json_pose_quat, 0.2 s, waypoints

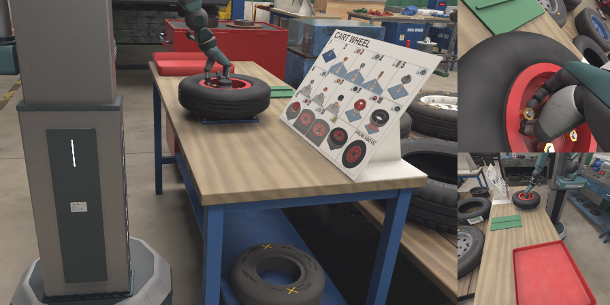R 149 -437 898, -4 17 -98, 18 -97 -18, 14, tips 16 27 124, 16 64 125, 6 47 74. Base. Camera -1316 -240 1261, 91 -16 -39, -15 -99 5
{"arm": {"position": [0.149, -0.437, 0.898], "rotation": [0.089, -0.992, -0.091, 0.012], "gripper": 0.014, "thumb": [0.016, 0.027, 0.124], "index": [0.016, 0.064, 0.125], "middle": [0.006, 0.047, 0.074]}, "base": [0.000, 0.000, 0.000]}

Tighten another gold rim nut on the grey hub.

{"arm": {"position": [0.148, -0.438, 0.904], "rotation": [0.089, -0.992, -0.090, 0.012], "gripper": 0.013, "thumb": [0.015, 0.027, 0.124], "index": [0.015, 0.066, 0.125], "middle": [0.006, 0.044, 0.075]}}
